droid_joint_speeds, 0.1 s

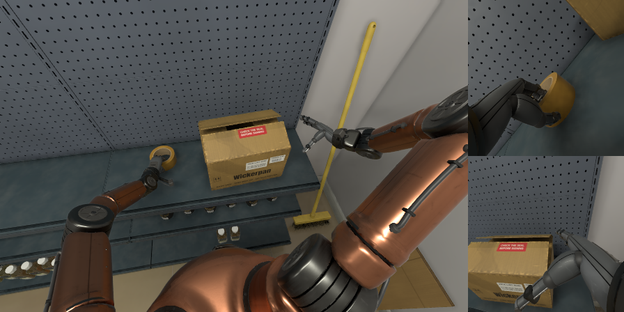R joints 66 32 10 106 -105 -49 97, 422 -425 317, 33 75 -58, 92 -39 2, 81, tips 15 -25 97, 22 121 81, 3 128 86, -15 122 82. L joints 23 101 28 50 -33 -20 -33, 690 86 36, 40 -13 -91, -86 27 -42, 25, tips 13 -20 105, 18 -58 105, 4 -57 105, -10 -64 102. Torso joints 375. Camera 49 -27 875, 55 -21 -81, -36 -93 0

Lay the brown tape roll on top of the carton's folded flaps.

[0.04, 0.01, -0.09, -0.23, -0.18, -0.18, 0.21, 0.00, 0.000, 0.000, 0.000, 0.000, 0.000, 0.000, 0.000, 0.000, 0.000, 0.000, 0.000, 0.000, 0.00, 0.00, 0.00, 0.01, 0.00, 0.00, 0.00, 0.76, 0.000, -0.014, 0.000, 0.000, 0.000, 0.000, 0.000, 0.016, 0.000, 0.000, 0.000, 0.000, 0.000]
